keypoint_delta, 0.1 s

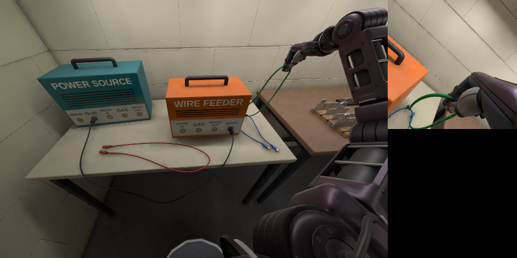R 356 171 524, -2 95 31, -5 -31 95, 0, tips 13 38 104, 20 39 105, 4 37 105, -9 36 47, -18 35 42. Base. Head -28 43. Camera 1360, 0 68 73, 100 0 0

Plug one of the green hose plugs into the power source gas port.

R500466521498496516498493515t502514494i497492496m500494496r500500500l500500500 B500500500
